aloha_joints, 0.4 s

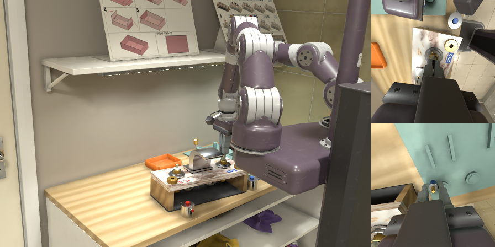R joints -5 52 30 80 0 18 9, 464 -151 49, 0 0 -100, -6 -100 0, 28. L joints -30 33 31 89 0 27 -63, 409 -13 159, 1 0 -100, -100 6 -1, 8. Torso joints 860. Base. Camera -652 937 686, 78 -56 -29, -58 -82 4
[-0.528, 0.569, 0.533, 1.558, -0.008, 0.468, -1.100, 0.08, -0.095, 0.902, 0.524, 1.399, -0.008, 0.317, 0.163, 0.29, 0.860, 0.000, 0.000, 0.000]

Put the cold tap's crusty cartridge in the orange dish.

[-0.433, 0.674, 0.490, 1.409, -0.077, 0.420, -1.134, 0.05, -0.094, 0.892, 0.523, 1.405, -0.007, 0.322, 0.161, 0.29, 0.860, 0.000, 0.000, 0.000]
